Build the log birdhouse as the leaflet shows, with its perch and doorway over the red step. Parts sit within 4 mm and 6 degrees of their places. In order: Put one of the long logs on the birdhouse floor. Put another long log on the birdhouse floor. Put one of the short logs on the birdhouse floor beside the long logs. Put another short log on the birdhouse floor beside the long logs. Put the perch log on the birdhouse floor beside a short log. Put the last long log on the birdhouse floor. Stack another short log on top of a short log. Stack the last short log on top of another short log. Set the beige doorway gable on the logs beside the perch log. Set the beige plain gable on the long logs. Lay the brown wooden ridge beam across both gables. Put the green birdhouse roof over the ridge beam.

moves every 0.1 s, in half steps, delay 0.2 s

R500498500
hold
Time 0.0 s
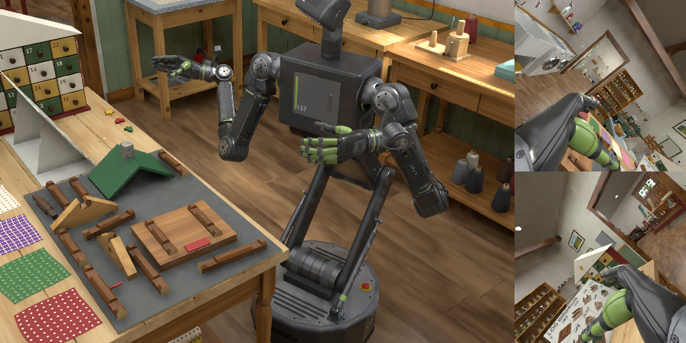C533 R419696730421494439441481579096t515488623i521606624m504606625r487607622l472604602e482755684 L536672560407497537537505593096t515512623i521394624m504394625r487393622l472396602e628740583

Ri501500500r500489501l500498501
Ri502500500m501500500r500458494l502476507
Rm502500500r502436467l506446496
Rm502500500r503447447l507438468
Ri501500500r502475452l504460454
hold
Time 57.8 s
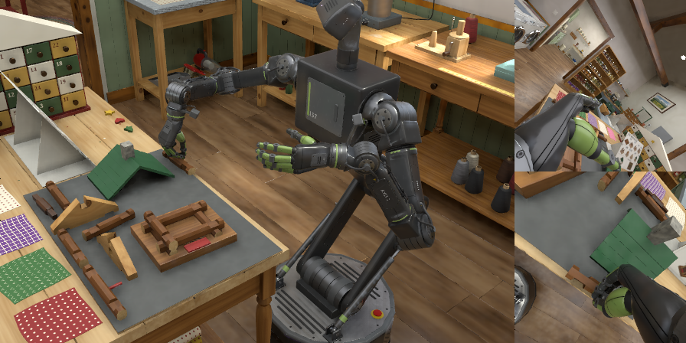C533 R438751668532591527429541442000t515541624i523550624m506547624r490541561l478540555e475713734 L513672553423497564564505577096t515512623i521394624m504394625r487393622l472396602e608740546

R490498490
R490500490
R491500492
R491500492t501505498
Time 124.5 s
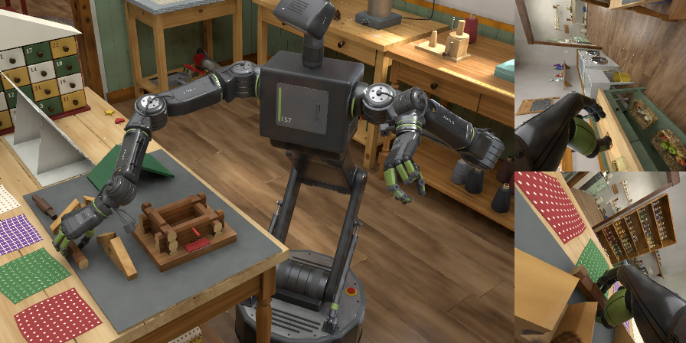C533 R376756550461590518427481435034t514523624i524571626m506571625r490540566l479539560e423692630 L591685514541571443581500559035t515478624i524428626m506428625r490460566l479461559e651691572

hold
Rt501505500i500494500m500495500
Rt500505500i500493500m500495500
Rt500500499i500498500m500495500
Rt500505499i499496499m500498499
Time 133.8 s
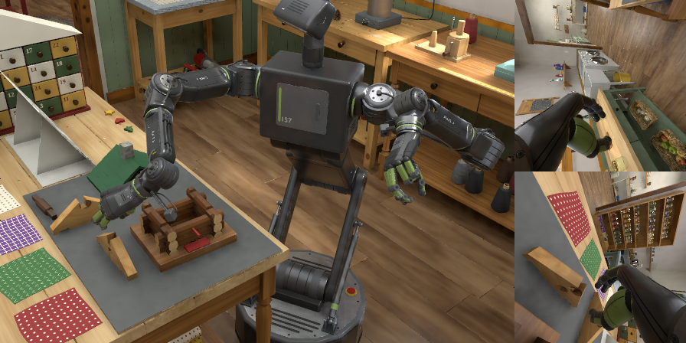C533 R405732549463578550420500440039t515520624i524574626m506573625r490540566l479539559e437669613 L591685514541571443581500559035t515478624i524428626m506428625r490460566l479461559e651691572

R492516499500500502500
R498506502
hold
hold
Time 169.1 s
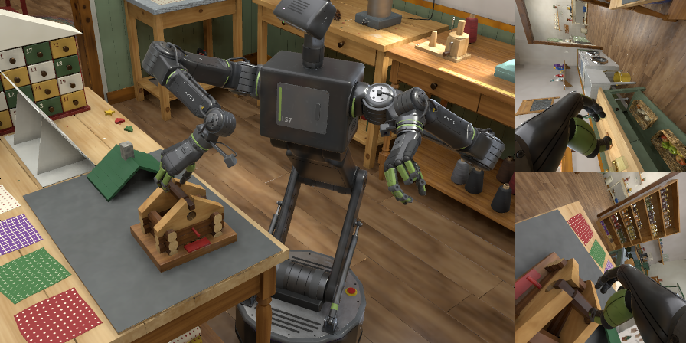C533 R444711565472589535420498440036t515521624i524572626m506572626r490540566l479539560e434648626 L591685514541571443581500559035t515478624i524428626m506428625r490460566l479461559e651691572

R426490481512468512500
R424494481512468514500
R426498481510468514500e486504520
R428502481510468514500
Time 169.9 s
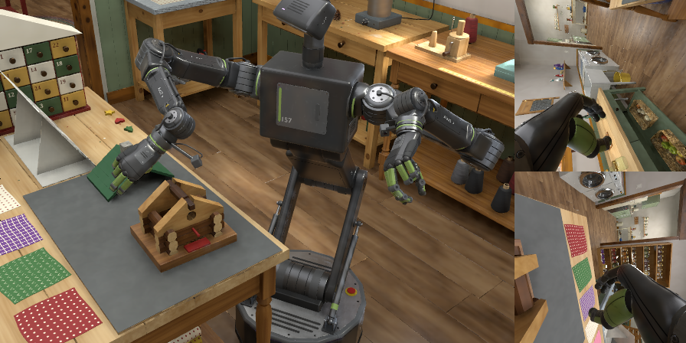C533 R413708555441576529456500410036t515521624i524572626m506572626r490540566l479539560e427652634 L591685514541571443581500559035t515478624i524428626m506428625r490460566l479461559e651691572

R453504490502480511500
R459504491503480509500
R463504493503482509500
R468504494501486508500e486524512
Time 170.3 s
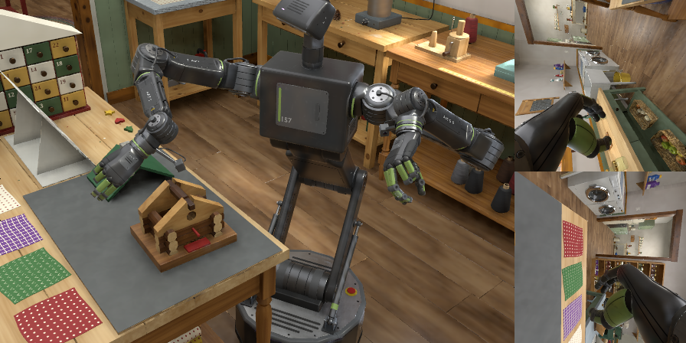C533 R401709552431569521471500404036t515521624i524572626m506572626r490540566l479539560e423656638 L591685514541571443581500559035t515478624i524428626m506428625r490460566l479461559e651691572

R472502495501488506500e486526510
R476502496501490506500
R486500500499494504500
R496498501
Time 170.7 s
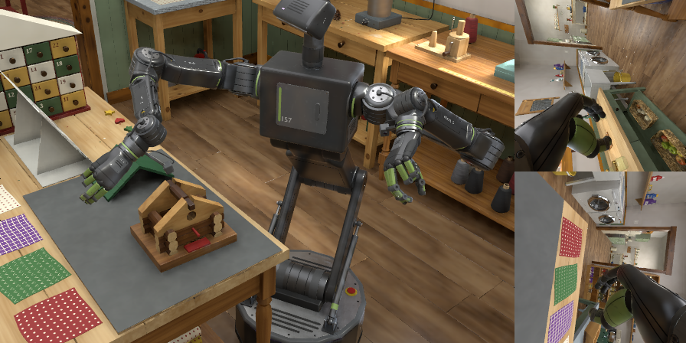C533 R394710549426565514482501402036t515521624i524572626m506572626r490540566l479539560e421660640 L591685514541571443581500559035t515478624i524428626m506428625r490460566l479461559e651691572

hold
hold
hold
hold
hold
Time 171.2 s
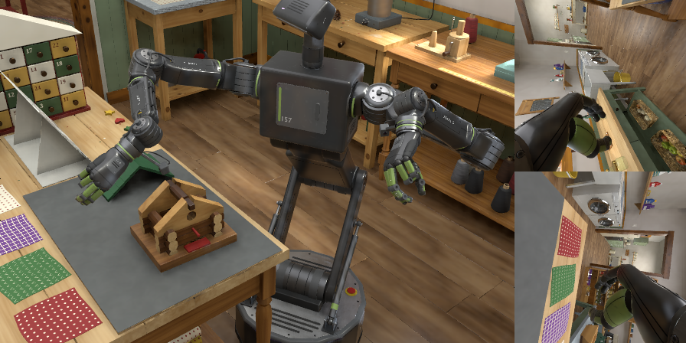C533 R393710549425564513483500401036t515521624i524572626m506572626r490540566l479539560e421660640 L591685514541571443581500559035t515478624i524428626m506428625r490460566l479461559e651691572

R502498500
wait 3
B500501498
B499506490
B498513478
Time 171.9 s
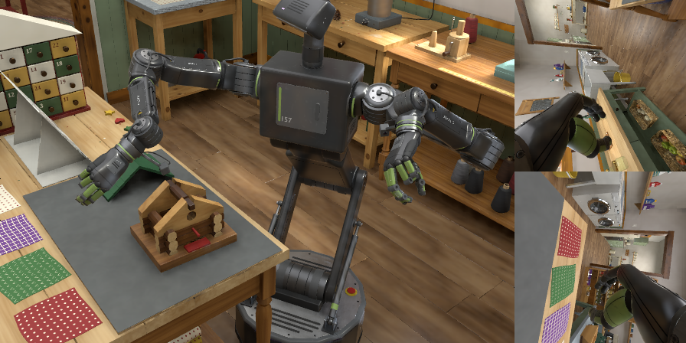C533 R393710549425564513483500401036t515521624i524572626m506572626r490540566l479539560e421660640 L590685514541571443581500558035t515478624i524428626m506428625r490460566l479461559e651691571

B497519466
B496524457
B496530448
B496535440
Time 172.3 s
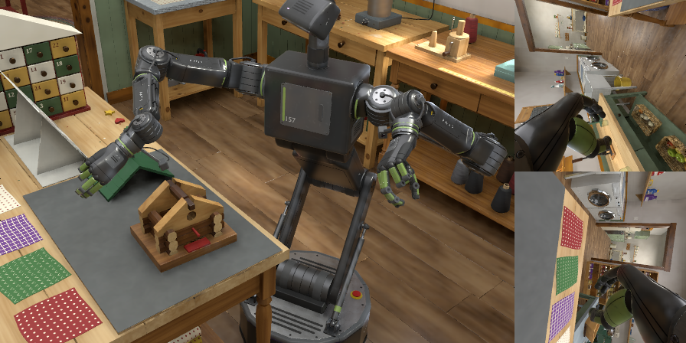C533 R391710562426565520473500404036t515521624i524572626m506572626r490540566l479539560e427660650 L584685508536571439586500550035t515478624i524428626m506428625r490460566l479461559e650690560

B495538432
B495540428
B495543425
B495544424
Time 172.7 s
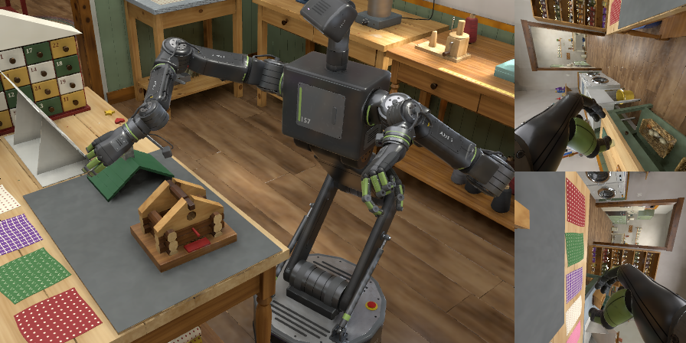C533 R391710590432564535455500411036t515521624i524572626m506572626r490540566l479539560e444660668 L569685498523571433595500532035t515478624i524428626m506428625r490460566l479461559e644691535

B495543424
B495542426
B495540429
B496536435
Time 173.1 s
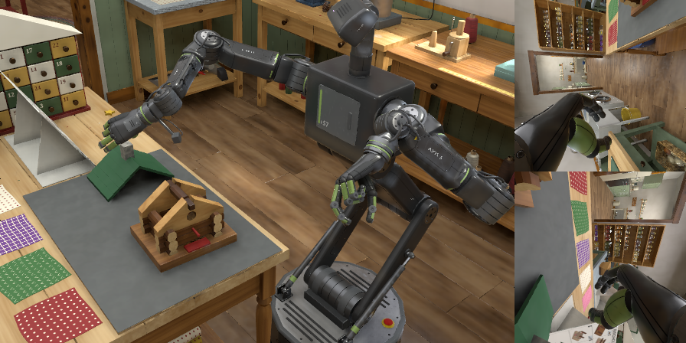C533 R398710621442564549435500424036t515521624i524572626m506572626r490540566l479539560e468660685 L550685490506571430600500509035t515478624i524428626m506428625r490460566l479461559e631691509

B496532442
B496528451
B497523460
B498517470
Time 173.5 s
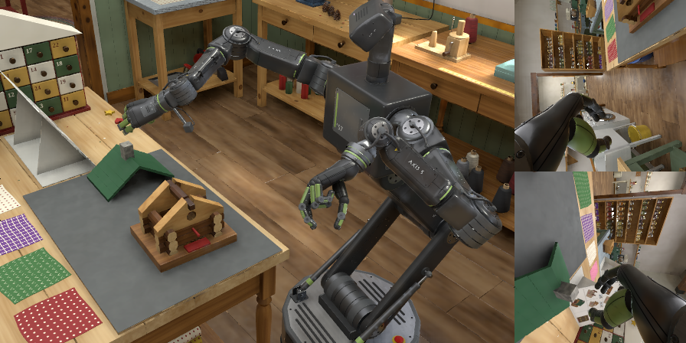C533 R408710643452564559423500437036t515521624i524572626m506572626r490540566l479539560e489660694 L534686486494571430600500491035t515478624i524428626m506428625r490460566l479461559e617691491

B498510482
B499504493
hold
hold
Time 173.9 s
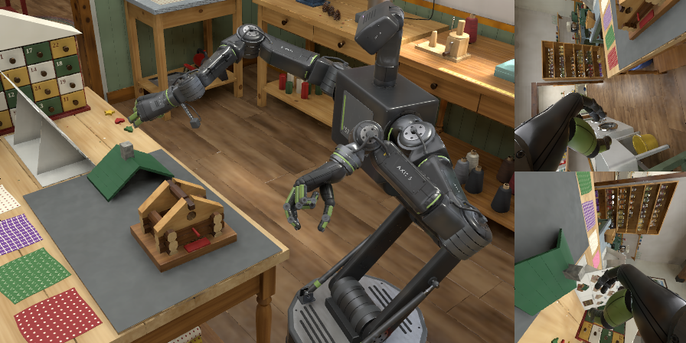C533 R413710650455564562419500442036t515521624i524572626m506572626r490540566l479539560e496660696 L529686486489571430599500485035t515478624i524428626m506428625r490460566l479461559e611691485

hold
hold
hold
hold
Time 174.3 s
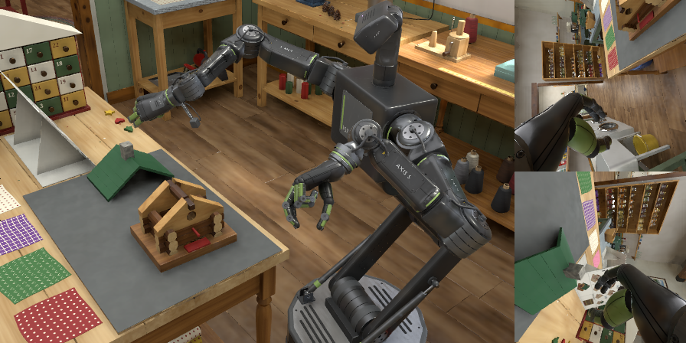C533 R412710650455564562419500442036t515521624i524572626m506572626r490540566l479539560e496660696 L528685486489571430599500485035t515478624i524428626m506428625r490460566l479461559e612691486

hold
hold
R489502496t500496500i500504500m500505500
R475508490
R466514484
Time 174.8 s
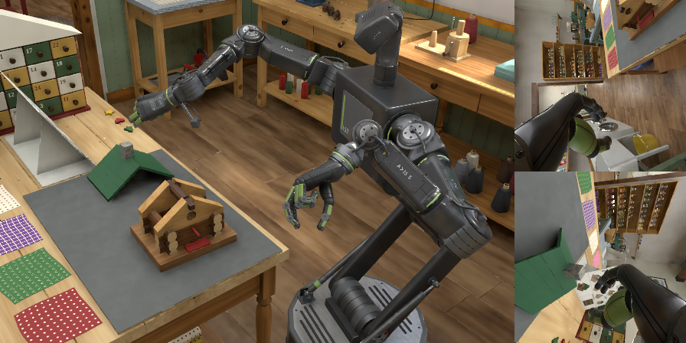C533 R411710650455564562419500442037t515521624i524573626m506572626r490540566l479539560e496660695 L529685486489571430599500485035t515478624i524428626m506428625r490460566l479461559e612691486

R461516481
R462520483
R466522486500498502500
R473522489
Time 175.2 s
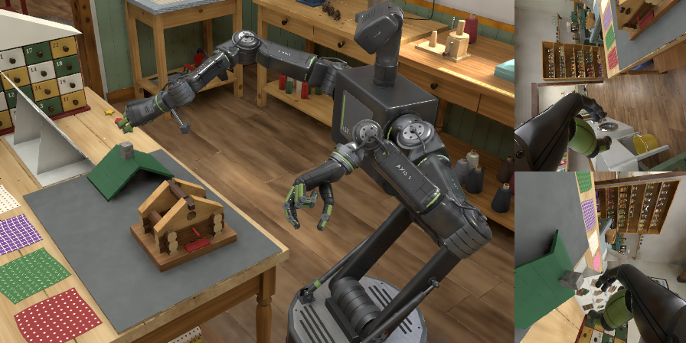C533 R403714646456565562419501442044t515518624i524576626m506576626r490540566l479539560e492664687 L528685486489571430599500485035t515478624i524428626m506428625r490460566l479461559e612691485

R481524493
R490524498
R498520500
R502510502e499498494
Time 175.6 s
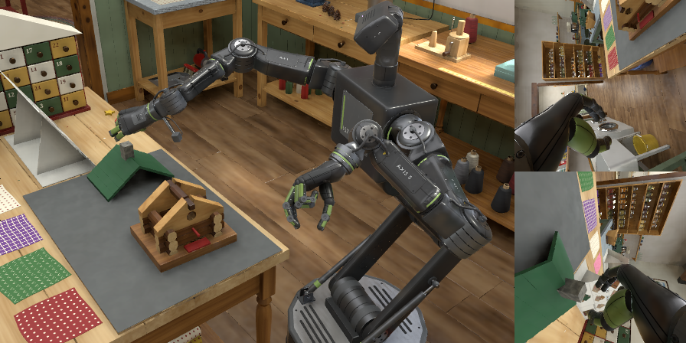C533 R398720643455564562419500441044t515518624i524576626m506576626r490540566l479539560e490668682 L528685486489571430599500485035t515478624i524428626m506428625r490460566l479461559e612690485

R502502502e499496494
hold
hold
hold
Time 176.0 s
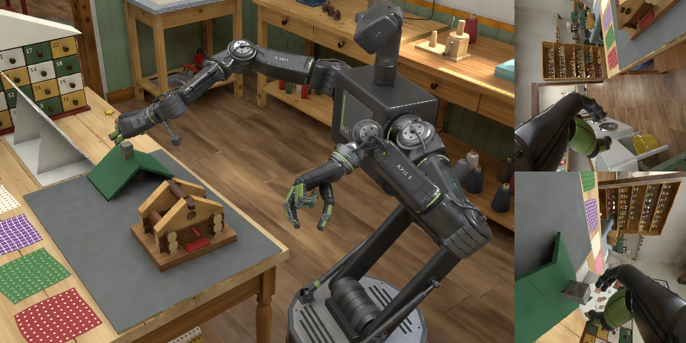C533 R398722643455564562419500441044t515518624i524576626m506576626r490540566l479539560e490668681 L528685486489571430599500485035t515478624i524428626m506428625r490460566l479461559e612691485

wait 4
R502506500500498500500
R503516496
R503530496
R502540498
R502538502
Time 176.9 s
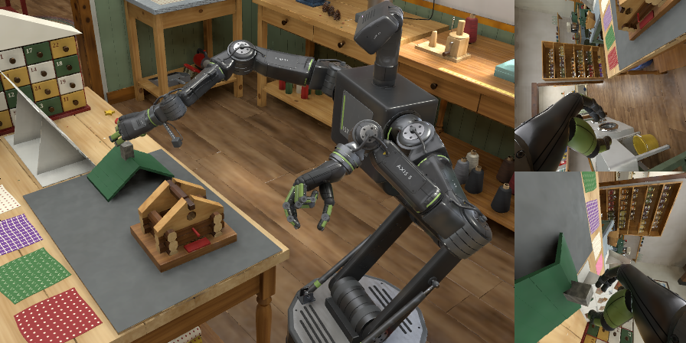C533 R398725643454564561420500440044t515518624i524576626m506576626r490540566l479539560e490670681 L529685486489571430599500485035t515478624i524428626m506428625r490460566l479461559e612691486

R502522502
R504510501
hold
R502498502
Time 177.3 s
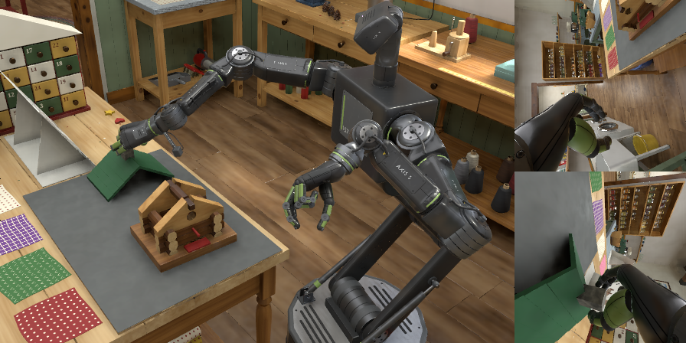C533 R398732643454564561420500441044t515518624i524576626m506576626r490540566l479539560e489673680 L528685486489571430599500485035t515478624i524428626m506428625r490460566l479461559e612691486

hold
Rt500506500i500494500m500494500
hold
Rt500506500i500494500m500494500
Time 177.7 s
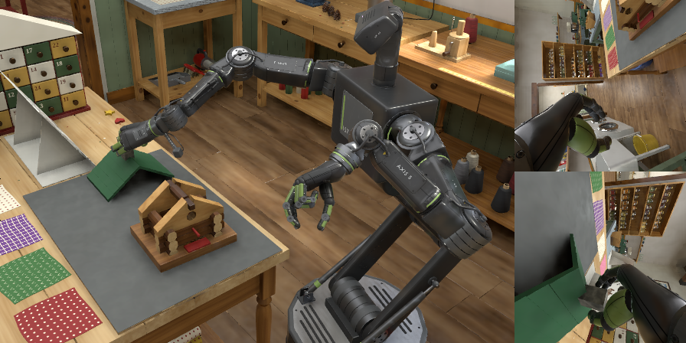C533 R398732643454564561420500440042t515518624i524575626m506576626r490540566l479539560e489673680 L528685486489571430599500485035t515478624i524428626m506428625r490460566l479461559e612691486

Rt500505500i500494500m500494500
Rt500504500i500494500m500494500
Rt500504500i500499500m500499500
Rt501512497i499493498m500493497r500500499l500500499
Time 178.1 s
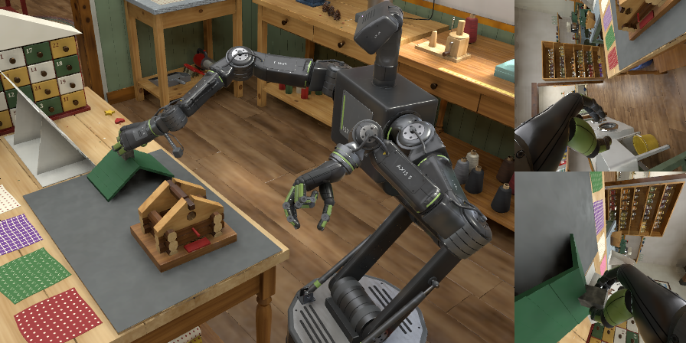C533 R398732643454564561420500440029t515524625i524568626m506568626r490540566l479539560e489673680 L528685486489571430599500485035t515478624i524428626m506428625r490460566l479461559e612691486

Rt502526491i498487495m499488494r500500497l501500497
R502496502t504536485i497481493m499482492
R502482500r500500497
R505462497i497481494m499482493r500500497l501501497
R510448490500500500500
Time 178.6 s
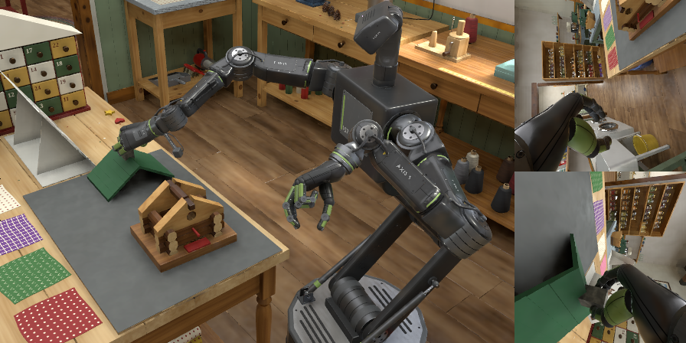C533 R398731643454564561420500440026t515527624i524568625m506568625r490540563l479539557e489673680 L528685486489571430599500485035t515478624i524428626m506428625r490460566l479461559e612691486

R518446481i498480494r500500497e503468492
R527446464r500500497l500500498
R533448449
R542454436500502500500r500501497l500500498
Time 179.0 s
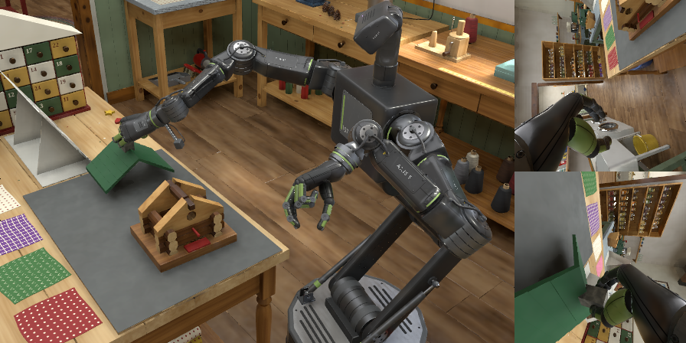C533 R402720638454564561420500440026t516527624i524568626m505568625r490540560l479540554e490666680 L528685486489571430599500485035t515478624i524428626m506428625r490460566l479461559e612690485

R549456427
R555458420500502500500e502472452
R557460419t502534485r499501499l500501499e504470444
R559464417500502500500e505476438
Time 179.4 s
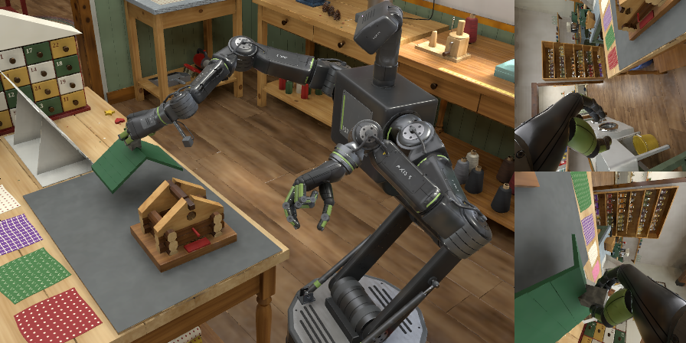C533 R412711623455564562419500441026t516527624i524568626m505567625r490541557l479540552e490661672 L528685486489571430599500485035t515478624i524428626m506428625r490460566l479461559e612690486

R559468417e507482436
R557472417500502500500t503534486r500502499l500501499e510486431
R557472419e513488429
R555474420498502500500e514490429
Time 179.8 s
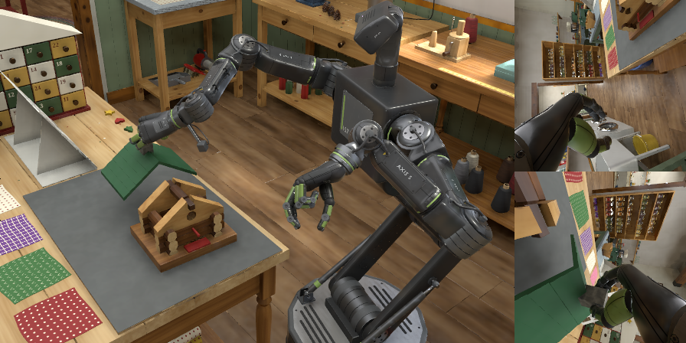C533 R424705604456564563418500442026t515527624i524567626m505567625r490542556l478541551e492656658 L529685486489571430599500485035t515478624i524428626m506428625r490460566l479461559e612691485

R552476426e516492430
R549482431500502500500
R546484437
R543486443
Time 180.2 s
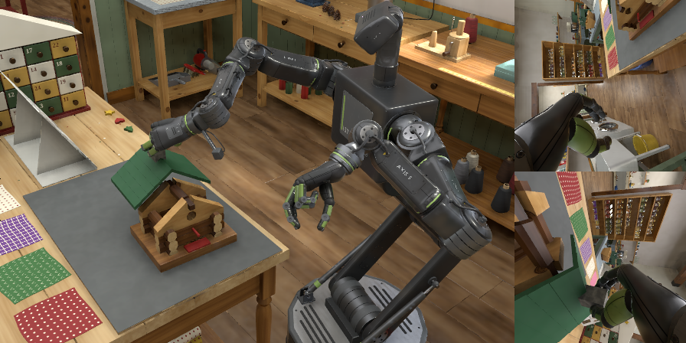C533 R436700587456564563418500443026t515527624i524567626m505567625r490543556l478542551e496654644 L529685486489571430599500485035t515478624i524428626m506428625r490460566l479461559e612691485

R540488448500502500500
R535492453
R532494459e514520456
R527496464e509530463
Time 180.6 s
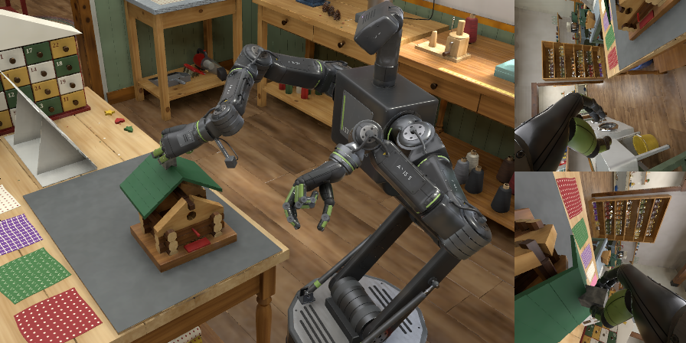C533 R445698574457564564417500444026t515527624i524567626m505567625r490543556l478542551e500655632 L529685486489571430599500485035t515478624i524428626m506428625r490460566l479461559e612691485

R524502470e510526467
R516508480e506524475
R510512490e502522486
R506508499
